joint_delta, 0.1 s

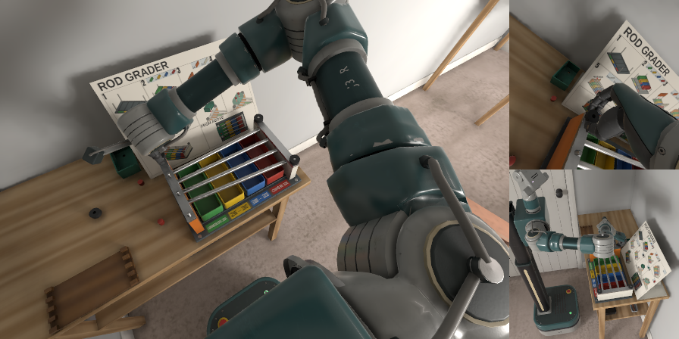R joints 100 27 -118 110 -131 65 -80, 539 -3 134, 0 1 -100, 100 0 0, 21, tips 16 27 124, 24 61 126, 6 64 125, -10 43 56, -22 42 51. Torso joints 702. Base. Head -32 59. Camera 111 -38 628, 44 -28 -85, -53 -85 0

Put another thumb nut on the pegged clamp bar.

R480454524470536621633485t500522493i499492497m500491497r500500500l501499500 B500500500
